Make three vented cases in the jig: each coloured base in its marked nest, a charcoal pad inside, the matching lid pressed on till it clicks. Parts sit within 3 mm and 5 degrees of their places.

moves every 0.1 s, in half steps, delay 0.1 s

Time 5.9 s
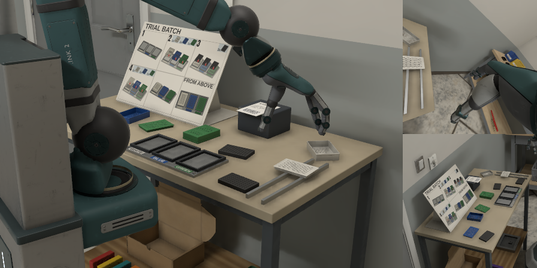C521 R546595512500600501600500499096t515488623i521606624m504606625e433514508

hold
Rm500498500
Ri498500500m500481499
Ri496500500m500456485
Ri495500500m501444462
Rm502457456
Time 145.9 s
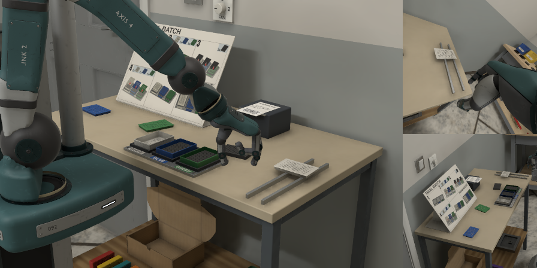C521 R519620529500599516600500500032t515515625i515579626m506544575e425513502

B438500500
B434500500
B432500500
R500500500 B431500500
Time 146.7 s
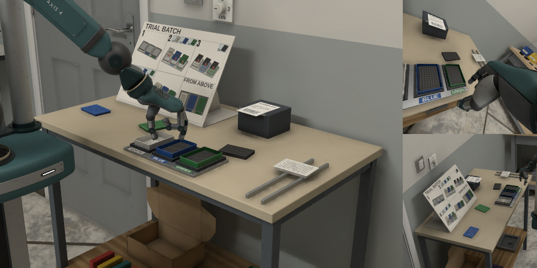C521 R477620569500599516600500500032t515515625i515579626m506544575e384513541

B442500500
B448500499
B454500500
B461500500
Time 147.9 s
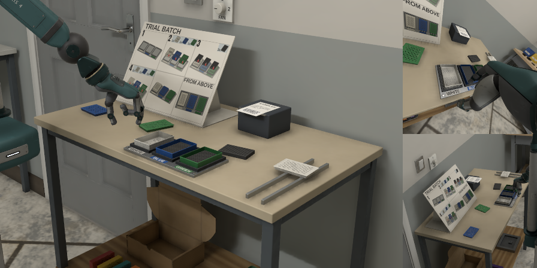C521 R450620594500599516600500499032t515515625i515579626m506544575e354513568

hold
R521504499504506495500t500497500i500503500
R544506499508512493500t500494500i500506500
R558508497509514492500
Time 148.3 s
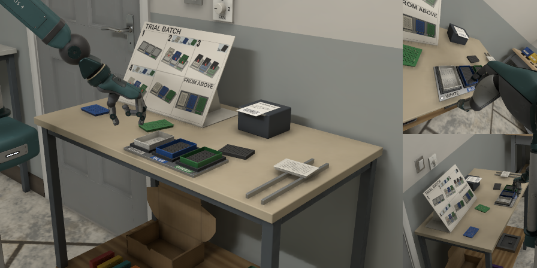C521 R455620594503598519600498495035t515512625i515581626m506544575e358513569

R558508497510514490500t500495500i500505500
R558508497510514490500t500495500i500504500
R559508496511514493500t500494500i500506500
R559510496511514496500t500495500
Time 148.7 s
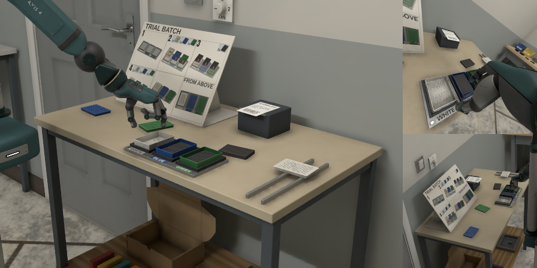C521 R468622594510596525599493485045t515506625i515588626m506544575e369516571

R559508496510514497500t500493500i500507500
R561508497510514497500
R561508497511514499500t500494500i500506500
R559510496513514500500t500496500
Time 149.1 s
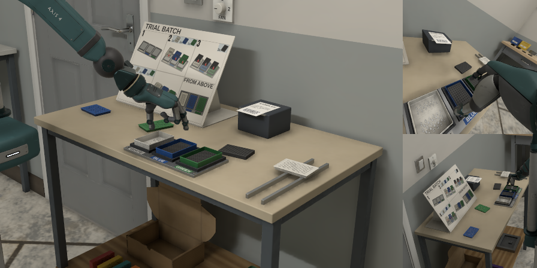C521 R480624594514594531597494475055t515499625i515594626m506544575e377519571

R562510496513516500500t500494500i500505500
R565510495513516500500
R571510495513516500500t500495499i500505499
R579510494514518498500
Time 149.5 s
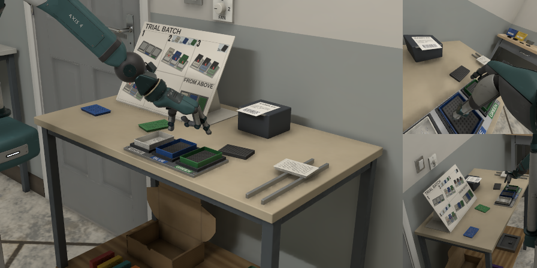C521 R496626593517590539593498462065t515492624i515601625m506544575e391526572

R588512495517518495500t500497499i500503499
R589514497516518492500
R585514496515516491500
R565510495511512493500
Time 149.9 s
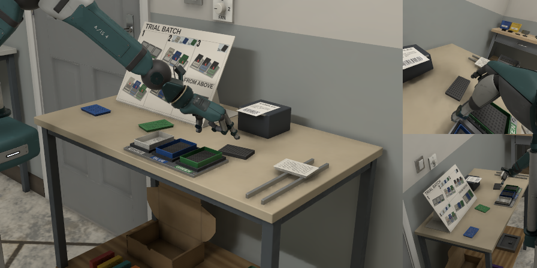C521 R513629593525585546588500452068t515490624i515602625m506544575e401533573

R542506495507508495500
R521502496504504495500
R507500498
R501498498
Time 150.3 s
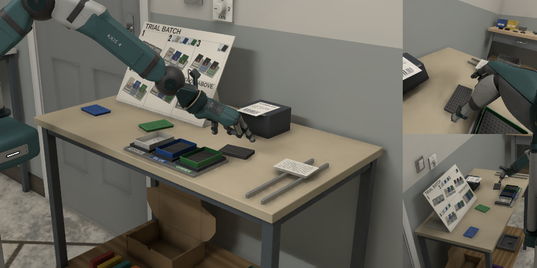C521 R522630593529582549585500448068t515490623i515602625m506544575e407539573

hold
hold
hold
R500500500
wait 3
R498520499
R498538499
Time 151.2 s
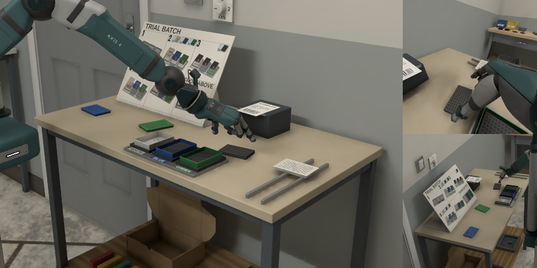C521 R522631593530582549585500448068t515490623i515602625m506544575e408540573

R501546498
R501540498
R498534499
R498526499
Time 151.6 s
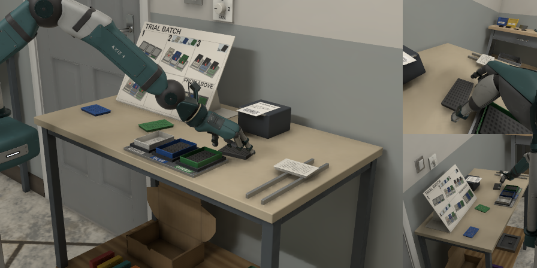C521 R522639593530582548585500448068t515490623i515602625m506544575e411543573

R498516499
R500504500
R500500500
Rt500508501i500495500
hold
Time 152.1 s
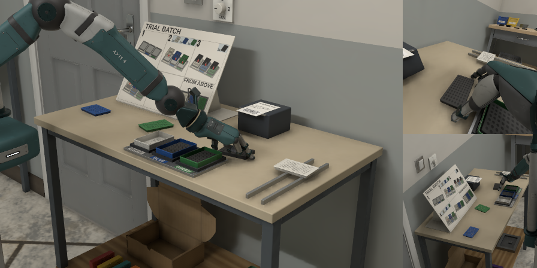C521 R522642593530582548585500448066t515491624i515600625m506544575e412545573

Ri500497500
Rt500501500i500504499
Rt500505501i500502499m500500499
Rt500508502i500498501m500500497
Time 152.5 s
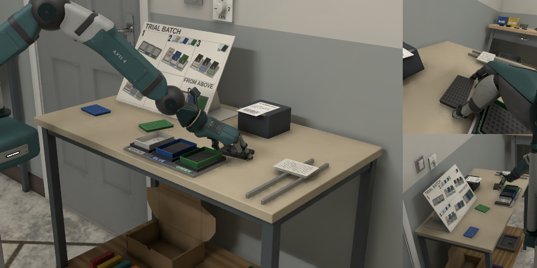C521 R522642593530582548585500448060t515495624i515596626m506544575e412545573

hold
Rm500500497
Ri500497501m500500497
Rm500500497
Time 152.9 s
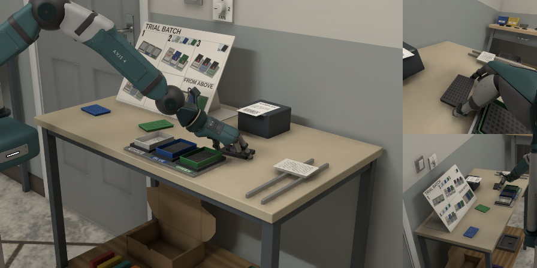C521 R522642593530582549585500448058t516498625i515597626m506544571e412545573

Rt499505500i500496501m500500497
Rm500500497
R501498498m500500497
R501496498m500500497
Rm500500497
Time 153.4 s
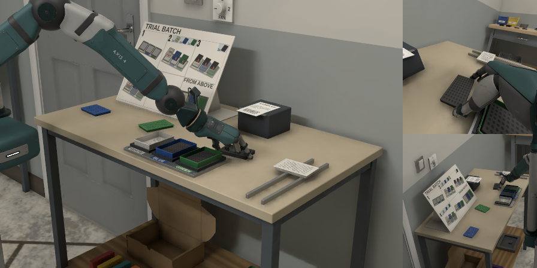C521 R522642593530582549585500448058t515498625i515596627m506544566e412545573

R498496499
hold
R500496500
R500492500
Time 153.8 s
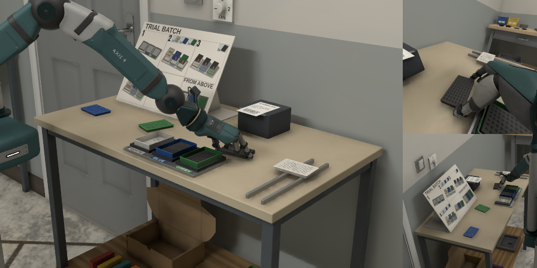C521 R522641593530582548585500448058t515498625i515596627m506544564e412544573

R500482500
R500462500
R500442500
R500428500
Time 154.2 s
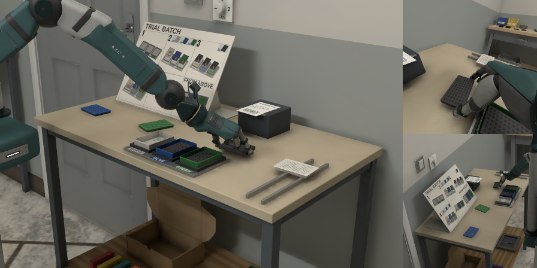C521 R522637593530582548585500448058t515498625i515596627m506544564e410542573

R498428499
R498442499
R500460500
R502478501
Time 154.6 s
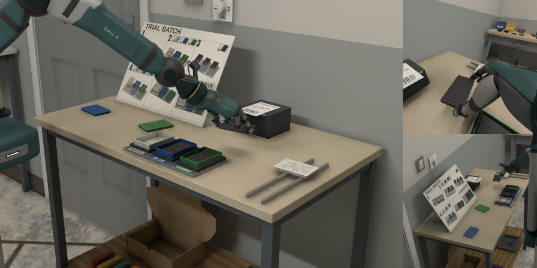C521 R522623593530582548585500448058t515498625i515596627m506544564e405536572

hold
hold
hold
B504500499
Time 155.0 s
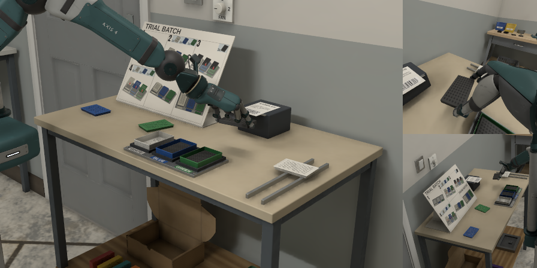C521 R522620593530582548585500448058t515498625i515596627m506544564e404535572

B517500497
Rt501505501i500496501m500501499 B532500494
B542500491
B543500490
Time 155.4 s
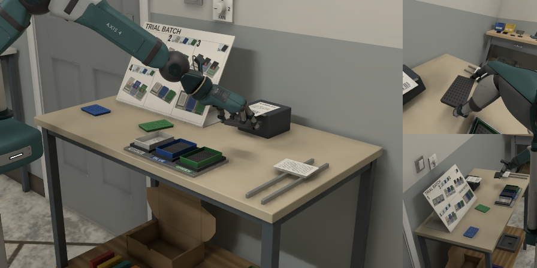C521 R529620584530582548585500447058t515498625i515596627m506545563e412535563

R498498503 B535500492
B520500495
hold
hold
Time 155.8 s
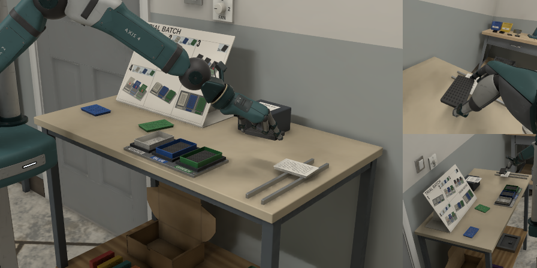C521 R538620572531582548584500445058t515498625i515596627m506545563e419535555

hold
hold
R481500511493492502500
R461498523486484504500
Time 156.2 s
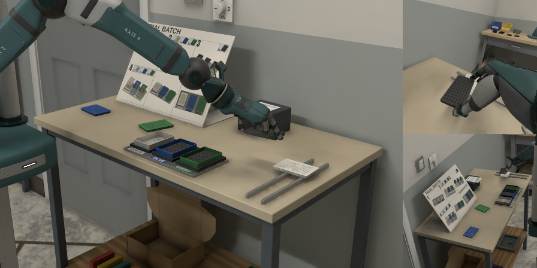C521 R537620572531583547584500446058t515498625i515596627m506545563e418534556

R449498529481478505500
R444500532479474507500
R444498535479474504500
R446498533479472501500
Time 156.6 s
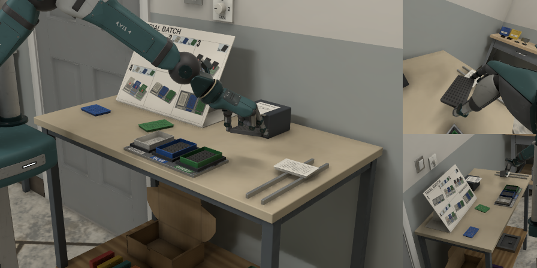C521 R527620577521589540591497459058t515498625i515596627m506545563e413530557

R446500533478472498500
R448500533478472498500
R447500532480472497500
R448500530481472495500
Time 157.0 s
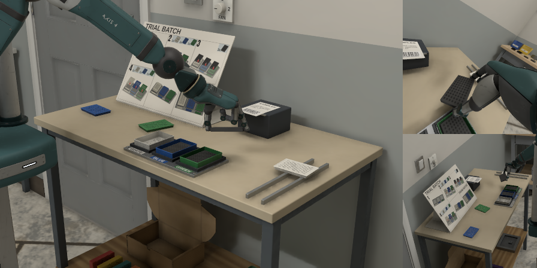C521 R514620584515595528598490483058t515498625i515596627m506545563e404525559

R448498530481472492500
R448500533482472491500
R446502533482472491500
R443500534482472491500
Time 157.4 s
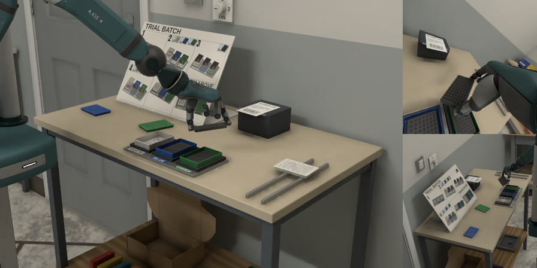C521 R504620589516597518599483503058t515498625i515596627m506545563e399522560

R443500534482472491500
R441500535483472492500
R441502535481472495500
R443502534480472497500
